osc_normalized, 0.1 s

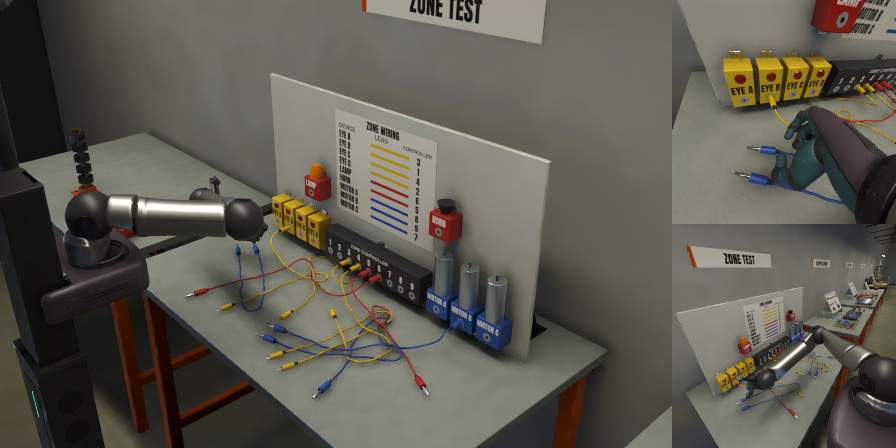R 576 150 71, 28 38 -88, 81 -58 1, 14, tips 17 27 106, 17 67 108, 6 44 74, -10 41 66, -21 39 60. Base. Camera -443 -1529 1077, 56 70 -45, 77 -64 -2

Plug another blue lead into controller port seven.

[-0.009, 0.001, -0.016, -0.006, 0.013, 0.013, 0.72, 0.000, 0.000, 0.000, 0.000, 0.000, 0.000, 0.000, 0.000, 0.000, 0.000, 0.000, 0.000, 0.000, 0.000, 0.000, 0.000, 0.000, 0.000]
